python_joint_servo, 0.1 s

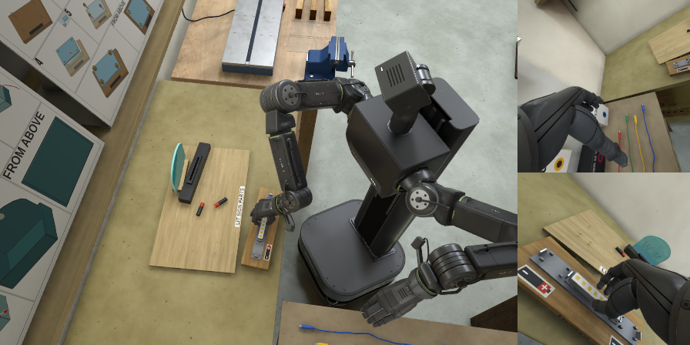R joints 119 1 -125 103 83 -76 133, 486 5 51, 0 0 -100, 83 -56 0, 17, tips 13 25 104, 20 55 104, 3 54 104, -9 36 47, -18 35 43. L joints 38 126 -13 115 120 -67 14, 362 411 315, 0 0 -100, -100 0 0, 81, tips 13 10 103, 18 -89 104, 3 -90 105, -11 -90 102, -24 -88 86. Torso joints 678. Camera 714 518 1267, -20 -49 -85, -92 39 -1
right.servo_j([2.075, 0.017, -2.182, 1.804, 1.449, -1.321, 2.320])
right.gripper.move(0.017)
right.move_thumb(0.013, 0.025, 0.104)
right.move_index(0.020, 0.055, 0.104)
right.move_middle(0.003, 0.054, 0.104)
right.move_ring(-0.009, 0.036, 0.047)
right.move_little(-0.018, 0.035, 0.043)
left.servo_j([0.665, 2.193, -0.232, 2.006, 2.094, -1.162, 0.243])
left.gripper.move(0.081)
left.move_thumb(0.013, 0.010, 0.103)
left.move_index(0.018, -0.089, 0.104)
left.move_middle(0.003, -0.090, 0.105)
left.move_ring(-0.011, -0.090, 0.102)
left.move_little(-0.024, -0.088, 0.086)
torso.move(0.678)

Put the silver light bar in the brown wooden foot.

right.servo_j([2.112, 0.008, -2.193, 1.805, 1.485, -1.301, 2.309])
right.gripper.move(0.016)
right.move_thumb(0.013, 0.024, 0.103)
right.move_index(0.020, 0.054, 0.104)
right.move_middle(0.003, 0.052, 0.104)
right.move_ring(-0.009, 0.035, 0.048)
left.servo_j([0.666, 2.193, -0.234, 2.007, 2.093, -1.161, 0.243])
